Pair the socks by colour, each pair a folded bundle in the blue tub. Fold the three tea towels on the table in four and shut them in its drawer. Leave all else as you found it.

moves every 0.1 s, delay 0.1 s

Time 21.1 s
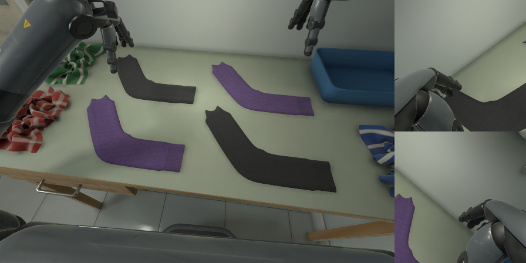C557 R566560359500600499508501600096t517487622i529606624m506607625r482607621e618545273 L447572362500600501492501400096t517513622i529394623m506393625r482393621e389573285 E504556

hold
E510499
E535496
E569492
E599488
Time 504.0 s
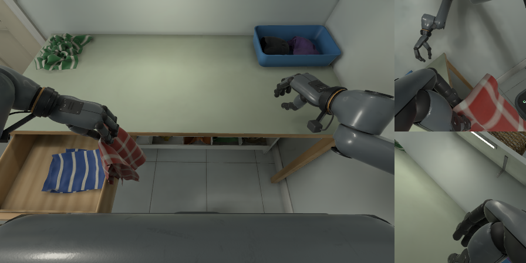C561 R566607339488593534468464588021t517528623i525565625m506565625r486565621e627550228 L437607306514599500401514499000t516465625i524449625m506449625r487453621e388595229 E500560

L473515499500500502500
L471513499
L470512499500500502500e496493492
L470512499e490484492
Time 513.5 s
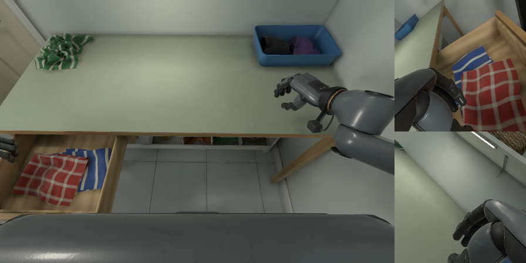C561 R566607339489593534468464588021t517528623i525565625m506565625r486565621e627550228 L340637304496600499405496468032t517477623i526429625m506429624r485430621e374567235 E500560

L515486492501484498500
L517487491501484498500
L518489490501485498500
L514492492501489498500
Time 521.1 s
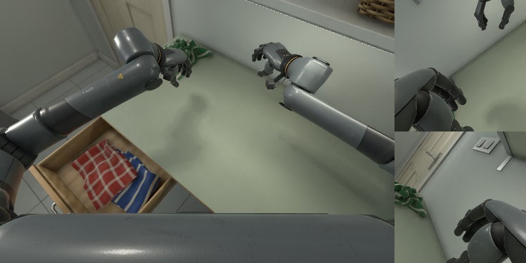C561 R556610379488588547477452585037t517520624i526574625m506574625r485574621e615581265 L486609365508599511443514419035t517479623i526427625m506427624r485427621e398585284 E500560

R501499498 B524502543
B519501534
R501499498 L501499499 B513501522
B507501513
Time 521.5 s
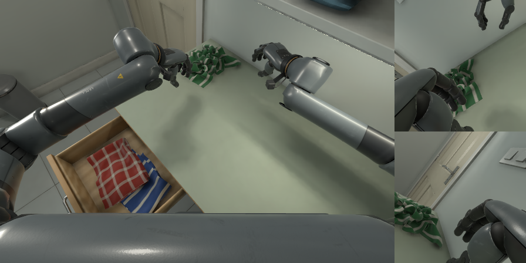C561 R557610379488588547477452585037t517520624i526574625m506574625r485574621e616581261 L486609365508599511443514419035t517479623i526427625m506427624r485427621e400585285 E500560

R502499498 L502499498
hold
L501499499
hold
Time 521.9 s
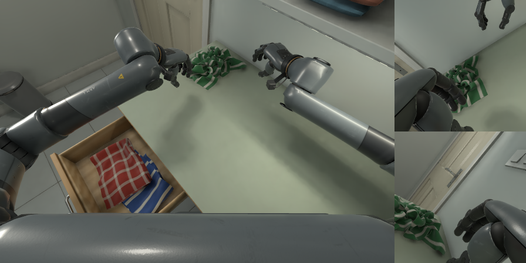C560 R557610379488588547477452585037t517520624i526574625m506574625r485574621e616581261 L486609365508599511443514419035t517479623i526427625m506427624r485427621e400585286 E500560

R500500501
Re502496501
hold
hold
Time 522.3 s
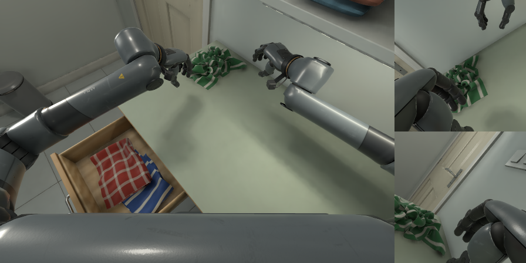C561 R557610379488588547477452585037t517520624i526574625m506574625r485574621e617580261 L486609365508599511443514419035t517479623i526427625m506427624r485427621e400585285 E500560

hold
hold
R500502503501499500500t500502500i500498500m500498500r500498500 L503502503t500506500i500495500m500495500r500495500
R500505507501498499500 L507504506499500501500r499494500
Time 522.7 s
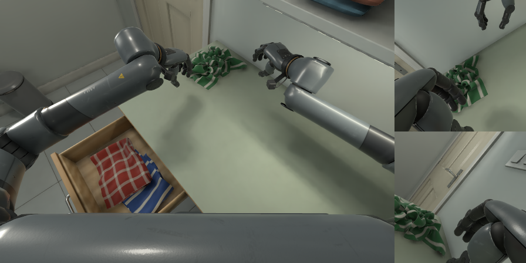C561 R557610379488587547477451584037t517520624i526573625m506574625r485574621e617580261 L487609366508599511443514419037t517480623i526426625m506426624r485426621e401585286 E500560

R499511514502497498500 L513507513498501501500
R499515520504496498500r500499500 L518511519498501502500r500498500
R499518523504495498500 L521512521498501502500i500499500
R499516523504495498500 L521512521498502502500
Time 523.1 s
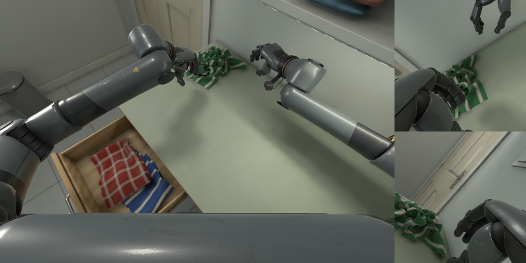C561 R557616387488586550470449581034t517522624i526572625m506572625r485572621e612584266 L494613373506600508441510420046t517485623i526422625m506422624r485421621e409585293 E500560

R499516522504495497500 L521511520498502502500
R499516522504495497500 L521511520498501502500
R499516522504495498500 L521511520498501502500
R499516522505495498500 L521512521498501502500
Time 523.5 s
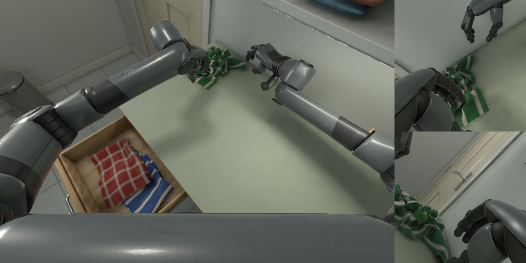C561 R556624398487583555461445574034t517522624i526572625m506572625r485572621e606587273 L504619383502600503439504421046t517485623i526422625m506422624r485421621e421583301 E500560

R499517522504495497500 L521512521498501502500
R500516521504496497500 L519511519498501502500
R500511516503497498500 L514508514
R499507509502498499500 L509505509500500500500
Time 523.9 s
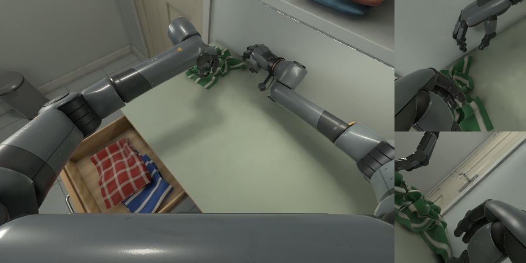C561 R556630406487581557455443569034t517522624i526572625m506572625r485572621e599589279 L511623389500600500438500421046t517485623i526422625m506422624r485421621e434580306 E500560

R500502504
L501499500
hold
L500500500
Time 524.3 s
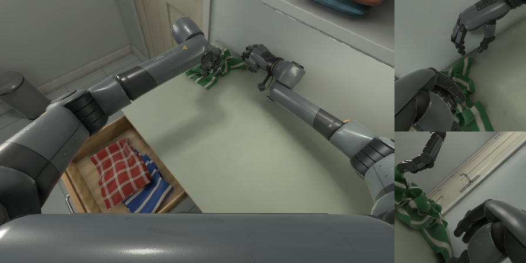C561 R556631407486580558455443568034t517522624i526572625m506572625r485572621e598589281 L512624391500600500438500421046t517485623i526422625m506422624r485421621e436580306 E500560

Lt500498500i500503500m500502500r500503500
R499502501 L500502500t500495500m500501500
R498504502 L500504500t500498500i500502500m500502500r500502500
R498508505 L501508500t500494500i500503500
R497510507 L501511501t500501500i500501500
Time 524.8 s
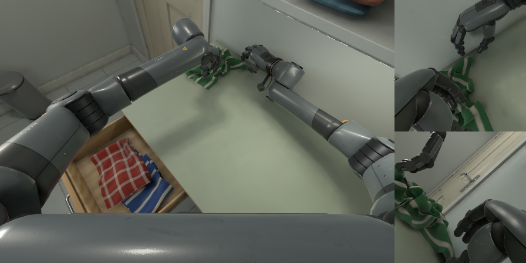C561 R556632408486580558455443568034t517522624i526572625m506572625r485572621e596590282 L512625391500600500438500421041t517482623i526424625m506424624r485424621e436581306 E500560

R496510508 L501512501t500501500i500499500
R496507508 L501511500i500499500
R495503508 L500510499i500499500
R495501508 L500509499
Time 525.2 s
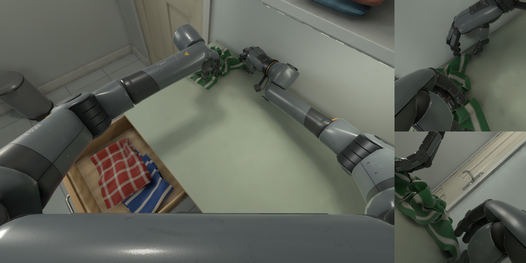C561 R554636412486580558455443568033t517522624i526572625m506572625r485572621e592591285 L513631391500600500438500421041t517482623i526424625m506424624r485424621e437582305 E500560

R495501509 L500509500
R495501509 L500510500
R494502509 L499510501
R494501509 L500509500
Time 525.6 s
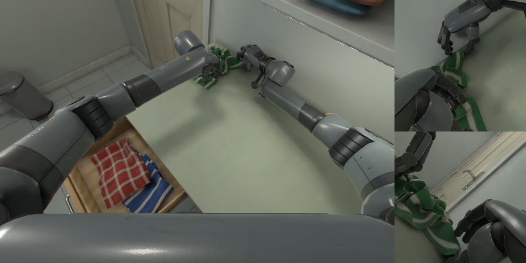C561 R551636416486580558455443568033t517522624i526572625m506572625r485572621e588590289 L513635391500600500438500421041t517482623i526424625m506424624r485424621e438583305 E500560

R493501510t500499500 L500508500
R493501509 L500508500
R495501507 L500506501
R497501505 L500504500m500500501
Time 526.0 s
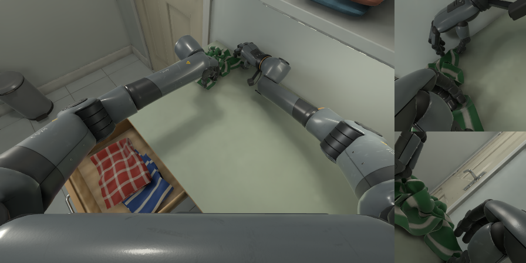C560 R549636419486580558455443568033t516522624i526572625m506572625r485572621e584589293 L513637391500600500438501422041t517482623i526424625m506424624r485424621e439584304 E500560

hold
Rt501499500 Lm500499501
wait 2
Lt500495500i500505500m500504500r500505500
hold
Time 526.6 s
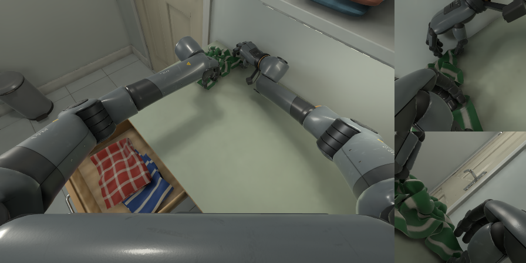C560 R549636420486580558455443568033t517522623i526572625m506572625r485572621e583589293 L513637391501600501438501422041t517482623i526424625m506425624r485424621e439585305 E500560

Li500505500m500505500r500505500
Lt500496500i500505500m500504500r500505500
Rt501499500 Lt500496500m500504500r500505500
Lt500496500i499506500m500504500r500505500
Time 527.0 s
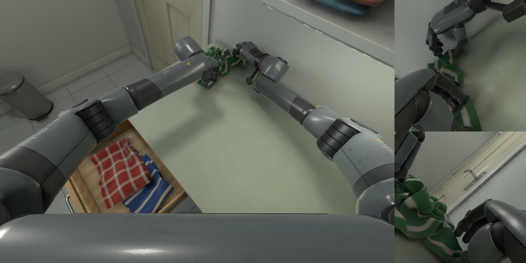C560 R549636420486580558455443568033t517522623i526572625m506572625r485572621e583589293 L513638391501600501438501421031t517477624i526428625m506431624r486432621e439584304 E500560

Lt500496500i499507499m500504500r500505500
Lt500496500i500502499m500504500r500505500
L498503500t500496500m500504500r500505500
Lt500495500m500504500r500505500
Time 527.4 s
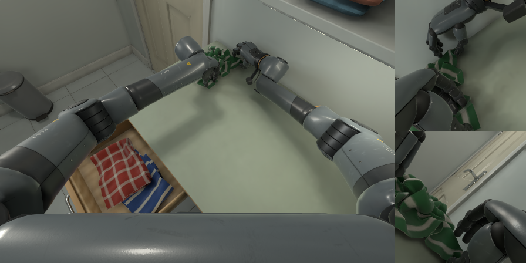C560 R549636420486580558455443568033t517522623i526572625m506572625r485572621e583589293 L513638391501600501438501421025t517474624i526430625m506435624r486437621e439584304 E500560

Lt500495500m500504500r500505500
Lt500494500i500499500m500505500r500505500
Lt500493499m500505500r500505500
Lt500497499m500505500r500505500
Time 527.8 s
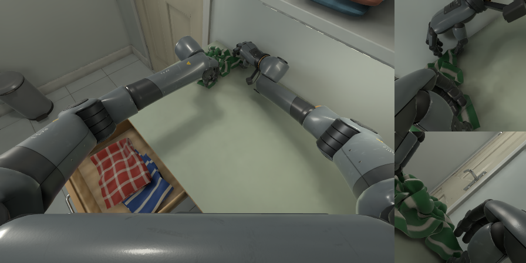C560 R549636420486580558455443568033t517522623i526572625m506572625r485572621e583589293 L513637391500600500438501422021t517472624i526430624m506439625r487443621e439584305 E500560

Rt501499501 Lt500499499m500505500r500506500
Lm500505500r501506500
Rt501499501 Lm500505500r501506500
Lm500505500
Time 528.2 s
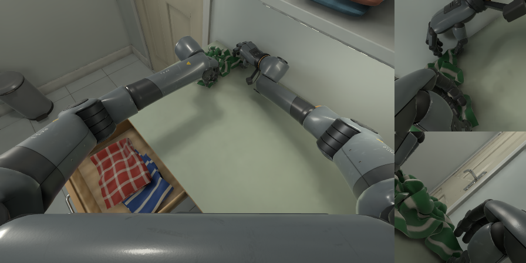C560 R549636420486580558455443568033t517522624i526572625m506572625r485572621e583589293 L513638391501600501438501422015t517469623i526429624m506445625r487450621e439584305 E500560

Lm500505500
Rt501498500 Lm500506499
Lt501490498i500505499m500503498r499491500
Lt502479494i499511498m500506497
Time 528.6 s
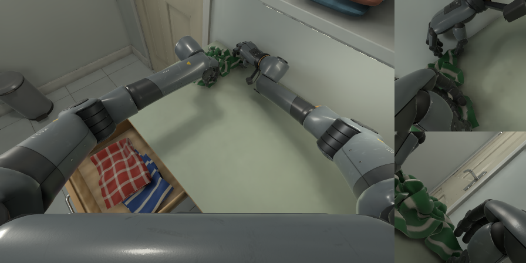C560 R549636420486580558455443568033t517522624i526572625m506572625r485572621e583589293 L513638391500600501438501422012t517468623i526430624m506449625r487451621e439584305 E500560

Lt503472489i499515496m500508495r499493500
Lt503477490i499512497r500499500
Rt500498500 Lt502479490i499509497m500510495r500502500
hold
L499502500t503479491m500511496
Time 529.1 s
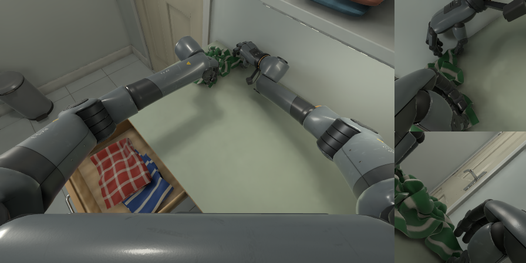C560 R549636420486580558455443568033t517522624i526572625m506572625r485572621e583589293 L513638391500600501438501422000t517459621i525439623m506447625r487446621e439584305 E500560

hold
Li499508497m500512495r500501500
Lt503478490i499509497m500513494r500502500
hold
L499502500
Re502503500 Le498501502
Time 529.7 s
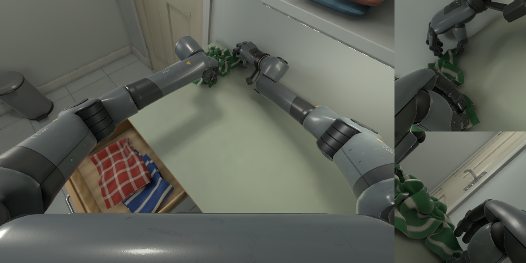C560 R549636420486580558455443568033t517522623i526572625m506572625r485572621e583589293 L513637391500600501438501422000t518459622i525440623m506447625r487448621e439584305 E500560

Re505506500 Le496505503
R500500501e508508500 Lm500513494e496509502
Re510509500 Le497511502
Re511509500 Le496512503
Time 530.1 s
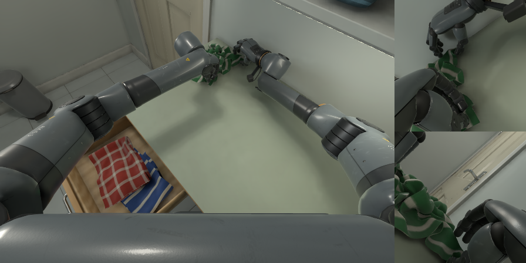C560 R549630420487580558455443569033t517522623i526572625m506572625r485572621e586586293 L513631391500600501438501422000t518460622i525440623m506448626r487448621e437581306 E500560

R500501500e511509500 Lt503477490i499509497e497513503
Re510509500 Le497513503
Re508507501 Le498511502
Re506505501 L499503500i499510497e499509502
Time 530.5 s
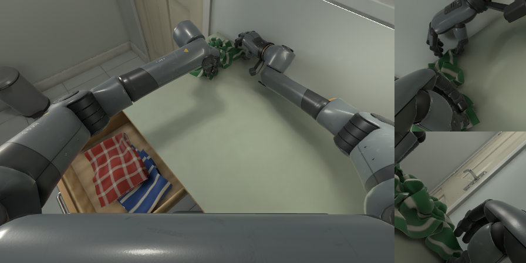C560 R549623420487580558455443568033t517522623i526572625m506572625r485572621e591582293 L513624391500600501438501422000t518459622i525440623m506448626r487448621e436579307 E500560

R500501501t501497501 L499504500t503477489r500501500e499506501
Lm500514494
hold
Lt503476489
hold
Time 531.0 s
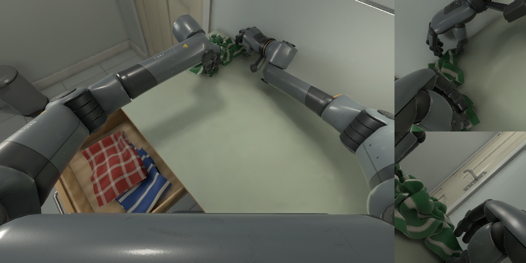C560 R549621420486580558455443568033t517522624i526572625m506572625r485572621e592581293 L513622391500600501438501422000t518460622i525440623m506448626r487449621e436579307 E500560

Lr500501500
Li499510496
R500502500500501499500t500497500
R499502501500503497500
R499503502499506495500
R498503502498508493500t500496500
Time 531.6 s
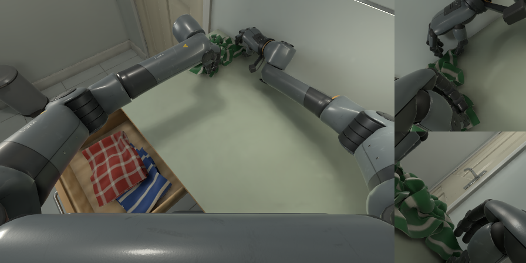C560 R549622420492581558456445571033t517523624i526572625m506572625r485572621e591583293 L513622391500600501438501422000t518460622i525440623m506448626r487450621e436579307 E500560

R498504502498509491500
R498504503499510490500e488510501
R499504503499510491500t500495501e486510502
R499505502498510491500 L499504500
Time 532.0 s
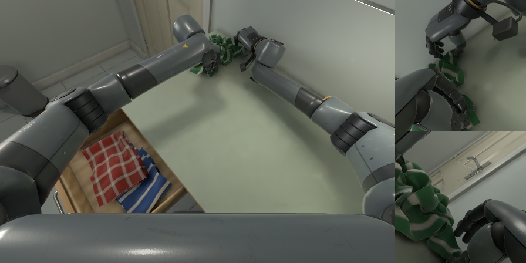C560 R548622421513582556460453579033t517523623i526572625m506572625r485572621e587585294 L513622391500600501438501422000t518460622i525440623m506448626r487450621e436579307 E500560

R499505502496509492500
R500505503495506493500
R500505503492501494500t500493501
R500506503488498496500
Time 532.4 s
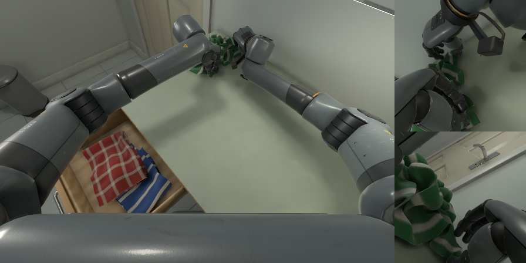C560 R548623421524584548461463584032t517524623i526572625m506572625r485572621e584582298 L513622391500600501438501422000t518460622i525440623m506448626r487450621e436579307 E500560

R501506503487497497500t500493501
R501506503487496498500t500492501
R501506502487496498500
R501506502487496498500
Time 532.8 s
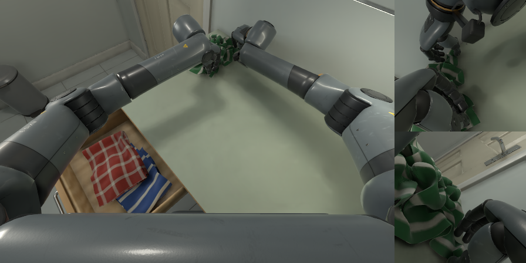C560 R548624422525591533455481587031t516524623i526572625m506572625r485572621e582573304 L513622391500600501438501422000t518460622i525440623m506448626r487450621e436579307 E500560

R501505501489497498500t501491501
R501505501493498499500t501490501
hold
Rt501490501
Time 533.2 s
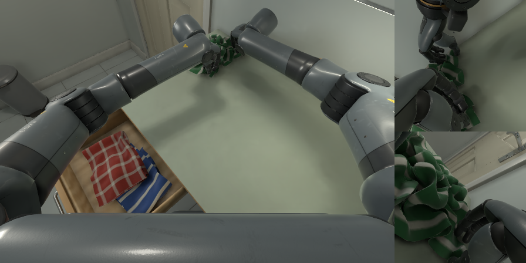C560 R547624422525594524452490587033t516522623i526572625m506572625r485572621e578569307 L513622391500600501438501422000t518460622i525440623m506448626r487450621e436579307 E500560

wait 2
Rt501501501i499495500m500495500r500495500
Rt501503500
Rt501504500i499494500m500494500r500494500
Rt501505500i499494500m500494500r500494500
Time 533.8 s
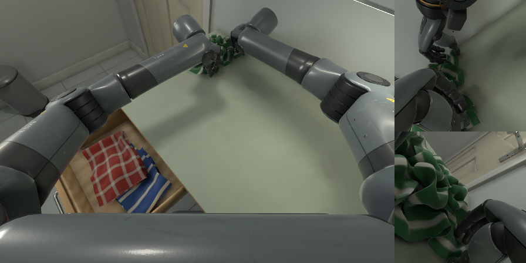C560 R548624422526594524452491587027t516524624i525568625m506568625r486568621e578569307 L513622391500600501438501422000t518460622i525440623m506448626r487450621e436579307 E500560

Ri499494500m500495500r500494500
Rt501505500i499494500m500494500r501494500
R501505501500500500500t501506500i499494500m500494500r501494500
Rt501507500i499493500m500494500r501494500
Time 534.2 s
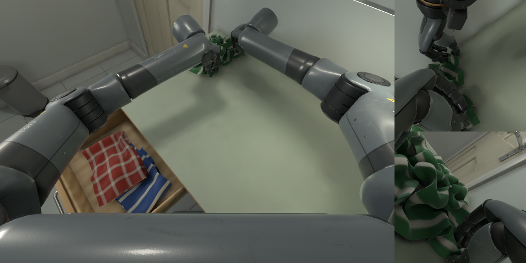C560 R548624422526594524452491587019t516525624i525562625m506561625r486561621e578569307 L513622391500600501438501422000t518460622i525440623m506448626r487450621e436579308 E500560

Rt501508499i499492499m500494499r501494500
Rt501508500i500496499m500494500r501494500
Rt500508500m500495500r501494500
Rt500508499m500495500r501494499
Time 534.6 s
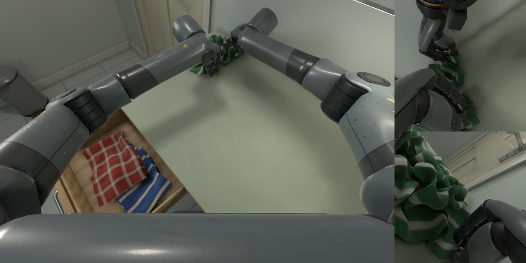C560 R547624422526594524452490587010t517530625i525559626m506554625r487553622e578569307 L513622391500600501438501422000t518460622i525440623m506448626r487450621e436579307 E500560

R501505501t500502499m500494500
Rt502514496i499490497m500496498
Rt503525492i499484495m500494496
Rt504534486i498480492m500492494r500499500
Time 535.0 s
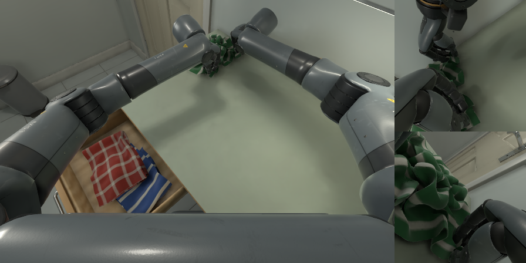C560 R547624422526594524452491587005t516532624i524558625m506551625r487548621e578569307 L513622391500600501438501422000t518460622i525440623m506448626r487450621e436579307 E500560

hold
hold
Ri499484493
hold
hold
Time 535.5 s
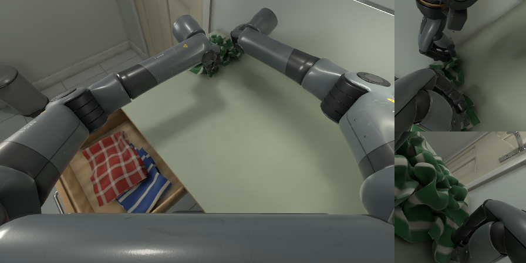C560 R547624422525594524452491587001t516537623i524554625m506553625r487548621e578569307 L513622391500600501438501422000t518460622i525440623m506448626r487450621e436579307 E500560

L499504500
R501502499 L497501498
R501498496500501501500 L494496495500500500500
R500491491500502503500 L488488491500501499500
R498483486500503505500 L483480487501501498500
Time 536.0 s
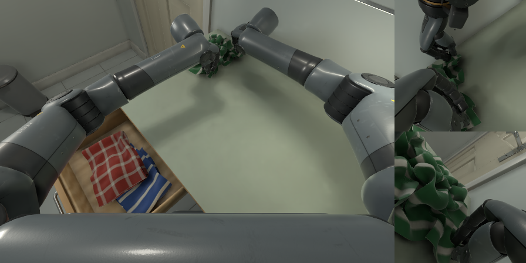C561 R547622418523594524454489588000t516538623i524554625m506554625r487547621e582569304 L509619388501600501437502422000t518460622i525441623m506448627r487450621e431580305 E500560

R497479483501502505500 L481478485502501498500i499510497
R497481481501502505500 L479480485502501498500
R498484480501502505500 L479484486502501498500t503476489
R498487479500501506500 L478486486502501498500r500501500
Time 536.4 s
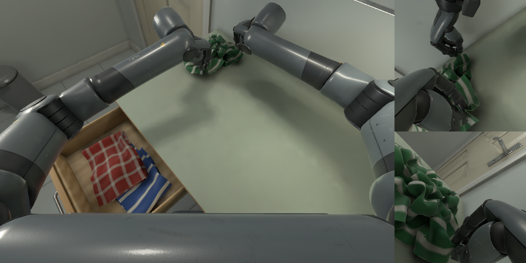C561 R546615411518595525457485589000t516538623i524554625m506554625r487547621e592569300 L502611383504600505437506423000t517454621i525441623m506455624r487450621e419581302 E500560

R497488478500501506500e521497487 L476487485502501498500i499511496
R496487476500501506500 L476487485502501497500
R496488474500500506500t504525490i499486494m500489495 L475487486503501497500
R496489474500500506500t505526489i499485494 L474488487503501498500
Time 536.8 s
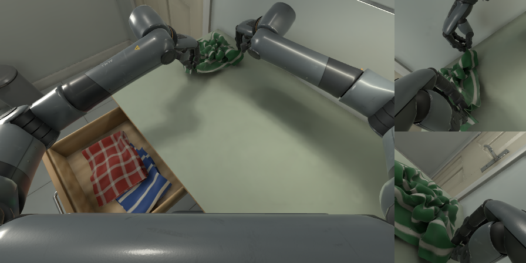C561 R544609401509596525460480589000t516538623i524554625m506554626r487547621e601568293 L491605377508599509436513424000t517454621i525440623m506454624r487451621e407581294 E500560

R497490473500501505500t505528488i499484493 L473489487502501498500
R496490472501501505500m500488494 L472490488502502497500
R496491470500501506500 L471490488503502497500
R496492469500501506500m500487494 L470491488503501497500
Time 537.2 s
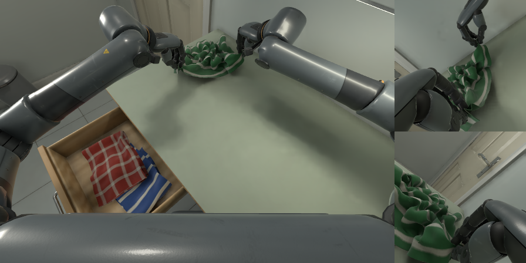C561 R542604389501596526463476590000t516538623i524554625m506554626r487547621e608569285 L479600371512598514435518426000t517454621i525440623m506454624r487451621e396580285 E500560

R496493467500500505500 L469493488502500497500
R495494466500500505500 L468495488502501498500
R495495465500501506500 L467496488503501498500e477488472
R495496465500501505500i499483492 L468497489503501497500
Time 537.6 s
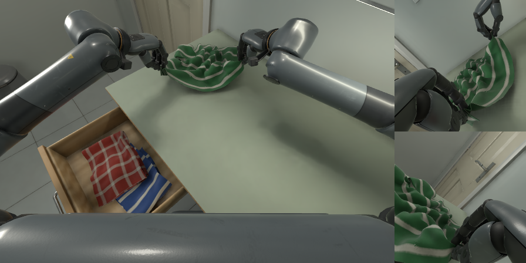C561 R540601374494596527466472590000t516538623i524554625m506554626r487547621e615569275 L465598366516597518435524428000t517454621i525440623m506454624r487451621e386577273 E500560

R496498473500500504500 L476498491
R497500483 L485499495
R499501493500500501500t504525489i499485493m500488494 L493501499500500500500
Rt503518494i499489496m500490496
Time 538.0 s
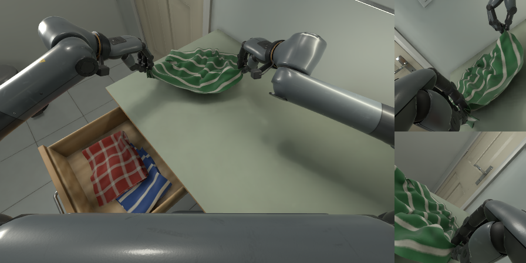C561 R538601366490596528468470590000t516538623i524554625m506554626r487547621e618570270 L458597364518596520435527429000t517454621i525440623m506454624r487451621e381574267 E500560

Rt502513496i499492497m500492496 L500500500
hold
Rt503514495i499491497m500491496
hold
hold
